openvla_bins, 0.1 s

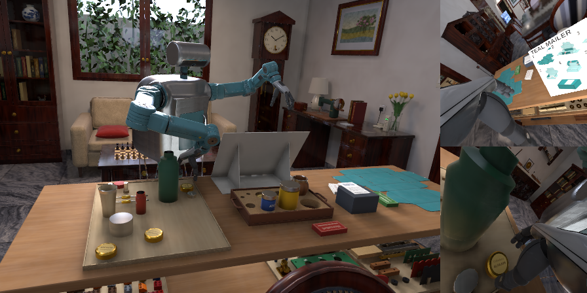R -141 123 1320, -6 96 28, -82 -20 53, 75, tips 15 2 125, 24 92 126, 6 91 125. L 334 -223 1700, -6 96 28, -73 -23 64, 96, tips 15 12 123, 23 -106 124, 6 -106 125. Base. Camera 1391, 6 -96 -28

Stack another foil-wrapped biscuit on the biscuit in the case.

128 131 129 128 128 128 199 128 128 128 128 128 128 128 128 128 128 128 128 128 128 128 255 128 128 128 128 128 128 128 128 128 128 128 128
